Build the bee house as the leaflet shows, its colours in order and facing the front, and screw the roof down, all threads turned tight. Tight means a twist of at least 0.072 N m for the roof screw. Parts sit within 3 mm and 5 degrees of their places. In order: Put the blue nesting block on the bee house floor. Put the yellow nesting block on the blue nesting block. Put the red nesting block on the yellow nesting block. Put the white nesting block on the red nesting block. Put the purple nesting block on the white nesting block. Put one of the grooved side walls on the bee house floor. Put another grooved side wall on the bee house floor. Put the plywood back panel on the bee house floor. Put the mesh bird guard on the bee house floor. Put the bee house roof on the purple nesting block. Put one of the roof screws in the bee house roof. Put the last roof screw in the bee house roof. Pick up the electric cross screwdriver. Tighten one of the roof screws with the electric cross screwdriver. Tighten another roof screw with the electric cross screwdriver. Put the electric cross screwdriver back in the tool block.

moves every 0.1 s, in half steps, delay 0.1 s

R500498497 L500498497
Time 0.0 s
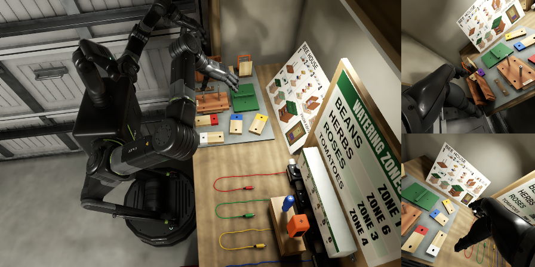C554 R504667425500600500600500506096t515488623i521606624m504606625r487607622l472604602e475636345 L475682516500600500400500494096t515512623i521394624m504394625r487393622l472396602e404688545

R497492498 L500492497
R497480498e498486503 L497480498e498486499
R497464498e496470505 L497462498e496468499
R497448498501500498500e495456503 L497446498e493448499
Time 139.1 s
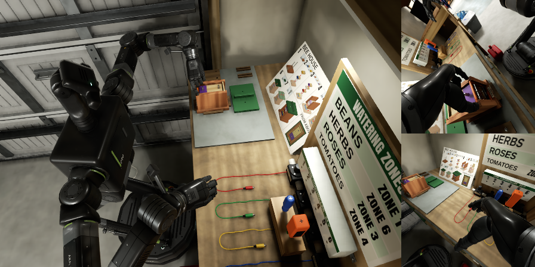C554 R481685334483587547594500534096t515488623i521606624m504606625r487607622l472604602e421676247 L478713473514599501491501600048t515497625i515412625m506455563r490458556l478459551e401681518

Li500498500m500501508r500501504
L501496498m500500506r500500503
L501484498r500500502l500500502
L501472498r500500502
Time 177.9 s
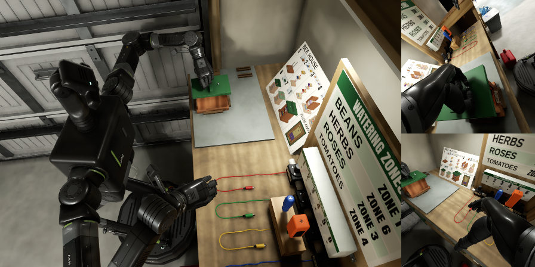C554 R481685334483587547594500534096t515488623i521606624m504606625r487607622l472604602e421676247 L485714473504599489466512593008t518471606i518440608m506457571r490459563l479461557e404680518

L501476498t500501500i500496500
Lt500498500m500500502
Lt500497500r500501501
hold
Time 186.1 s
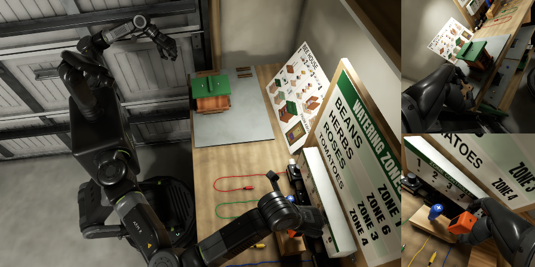C554 R561698307499600500599501510060t515510624i523585625m506585625r490541566l478539560e470676275 L445703512511599494413512547010t518471606i518436608m506457574r490460566l479461559e348682519

Rt500499500
hold
Rt500501500i501498500m500498500
Rt500505500i501495500m500495500
hold
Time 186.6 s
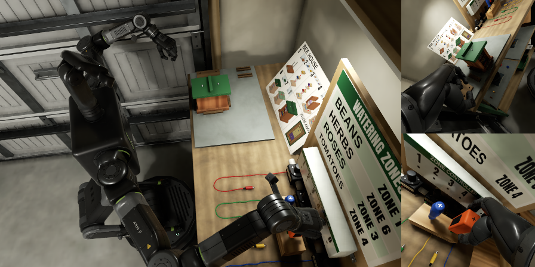C554 R561701307499600500599501510060t515509624i523584625m506584625r490540567l478539560e470677274 L445703512511599494413512547010t518471606i518436608m506457574r490460566l479461559e348682519

Ri500495500m500495500
Rt500504500i500495500m500495500
Rt500504500i500495500m500495500
Rt500504500i500495500m500495500
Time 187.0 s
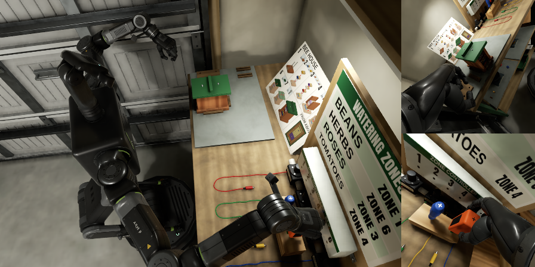C554 R561701307499600500599501510048t515514625i524578625m506578625r490540567l478539560e470677274 L445703512511599494413512547010t518471606i518436608m506457574r490460566l479461559e348682519

Rt500504500i500495500m500495500
Rt500504500i500495500m500495500
Rt500499500i500495500m500495500
Rt501509498i499496499m500496498r500500499
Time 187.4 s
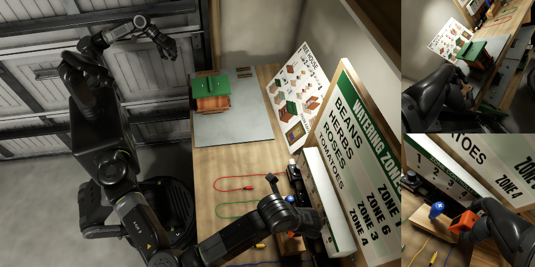C554 R561701307499600500599501510040t515517625i524572626m506572626r490540567l478539560e470677274 L445703512511599494413512547010t518471606i518436608m506457574r490460566l479461559e348682519

Rt502523495i498491498m500491497r500500497l501500497
Rt503535490i498487496m500487495
Ri498485496m500486495r500500497
Rt503533489i499483495m499484494r500500497l501501497
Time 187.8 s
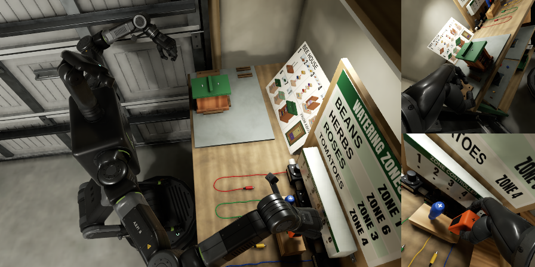C554 R561701307499600500599501510036t515520624i523571625m506571625r490540564l479539557e470677274 L445703512511599494413512547010t518471606i518436608m506457574r490460566l479461559e348682519

Rm499484494r500500497
Rr500500497
Rt502533490r500500497l500500498
hold
Rr500501497l500500498
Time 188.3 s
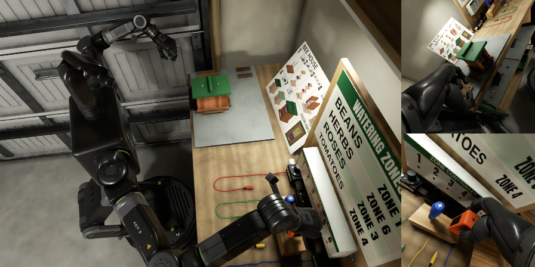C554 R561701307499600500599501510036t515520624i524571625m506571625r490540560l479540554e470677274 L445703512511599494413512547010t518471606i518436608m506457574r490460566l479461559e348682519

R502498501
hold
Rr500501499l500501499
R500498503
hold
Rt504533489r499501499l500501499
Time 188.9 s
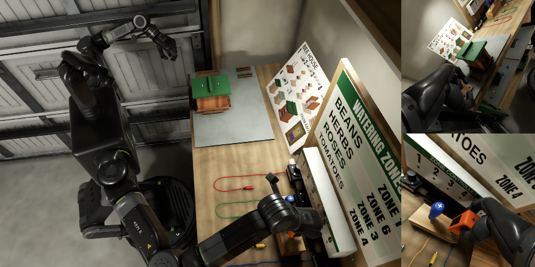C554 R561701308499600500599501510036t515520624i524571625m506571625r490541557l479541552e470677274 L445703512511599494413512547010t518471606i518436608m506457574r490460566l479461559e348682519

R500490500
R500470500
R500446500
R502426501
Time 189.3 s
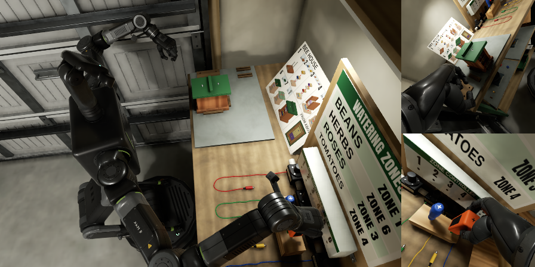C554 R561698308499600500599501510036t515520624i524571625m506571625r490542556l478542551e470676274 L445703512511599494413512547010t518471606i518436608m506457574r490460566l479461559e348682519

R500418503e520476516
R500416503e522472520
R489418504e516472518
R464420507e503478505
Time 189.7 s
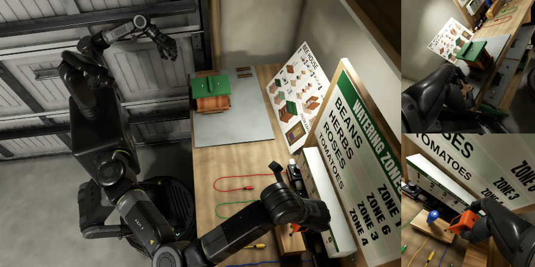C554 R561683308499600500599501510036t515520624i524571625m506571625r490542556l478542551e474672278 L445703512511599494413512547010t518471606i518436608m506457574r490460566l479461559e348682519

R438426515e486480492
R414430522e480486484
R407438534500498500500e483492486
R411450555e489488494
